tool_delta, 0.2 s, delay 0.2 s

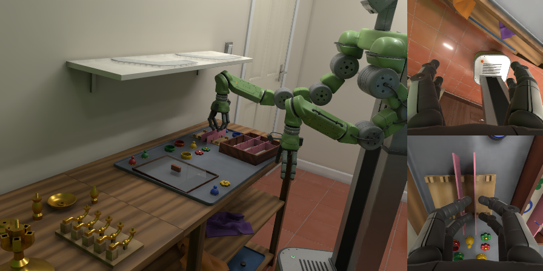R 137 584 1826, 0 100 0, 85 0 -53, 12, tips 18 -14 146, 18 14 147, -18 14 147, -18 -14 147. L 385 571 1353, 0 100 0, 4 0 100, 126, tips 18 74 147, 18 -74 147, -18 -74 147, -18 74 147. Base. Camera 657, 4 33 94, 99 -11 0

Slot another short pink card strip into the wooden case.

R499501521501501501492t500505500i500495500m500495500r500505500 L500500500 B500500500
